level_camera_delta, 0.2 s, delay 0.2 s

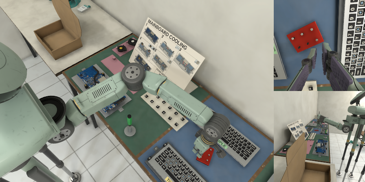R 275 907 330, -1 100 0, -81 -1 -59, 12. Base. Camera 974, 0 81 59, 100 0 0

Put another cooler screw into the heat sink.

R513524494500499498500
